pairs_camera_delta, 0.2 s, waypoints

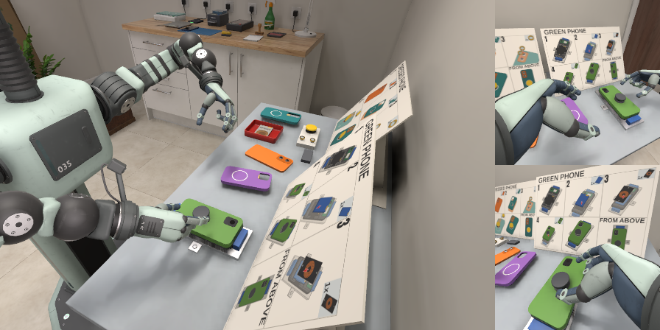R -118 100 523, 32 2 95, 90 30 -31, 40, tips 13 3 104, 14 76 105, 5 36 59, -9 35 52. L -90 -105 660, -30 95 -13, -92 -26 29, 64, tips 12 -1 104, 20 -77 105, 6 -77 105, -9 -34 55. Base. Camera 497, 3 -78 -62

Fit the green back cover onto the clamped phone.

R: position x=-13 y=-9 z=-45 rotation rx=-0.1 ry=-0.2 rz=+0.1 grip=+1 thumb thumb_x=+0 thumb_y=-2 thumb_z=+0 index index_x=-1 index_y=+0 index_z=+1 middle middle_x=+0 middle_y=+0 middle_z=+3 ring ring_x=+0 ring_y=-1 ring_z=+3 | L: position x=+0 y=+0 z=+0 grip=-1 thumb thumb_x=+0 thumb_y=+0 thumb_z=+0 index index_x=+0 index_y=-1 index_z=+0 middle middle_x=+0 middle_y=-1 middle_z=+0 ring ring_x=+0 ring_y=+0 ring_z=-1 | base forward=+0 left=+0 turn_left=+0.0
